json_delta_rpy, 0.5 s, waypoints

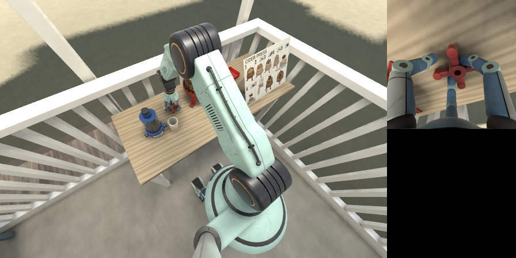R 540 4 25, -1 1 -100, 83 55 0, 43, tips 0 -36 146, 23 13 147, -23 13 147. Base. Camera 28 175 714, 39 -25 -89, -54 -84 0

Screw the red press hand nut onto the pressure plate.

{"arm": {"position": {"x": -0.1, "y": -0.1, "z": 0.0}, "grip": 0.17, "index": {"index_x": -21.3, "index_y": -4.0, "index_z": -6.6}, "middle": {"middle_x": 19.4, "middle_y": -4.9, "middle_z": -6.1}}, "base": {"forward": 0.1, "left": -0.2, "turn_left": 0.0}}
